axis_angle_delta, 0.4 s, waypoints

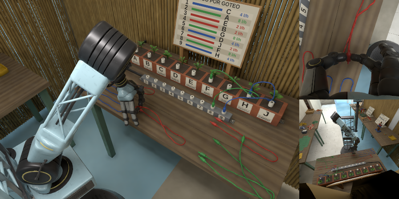R 559 82 65, 23 -31 -92, -91 -41 -9, 7, tips 0 -18 157, 30 95 176, 0 13 159, -30 103 173. Base. Camera 120 -594 953, 42 56 -72, 76 -65 -6

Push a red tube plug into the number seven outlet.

position: 8.3 -5.6 3.8; rotation: -0.67 -0.59 0.46 29.3; gripper: 0.0; thumb: 0.0 1.0 -0.5; index: 0.0 0.0 0.0; middle: 0.0 -1.4 -0.7; ring: 0.0 0.5 -0.3
base: 0.0 0.0 0.0
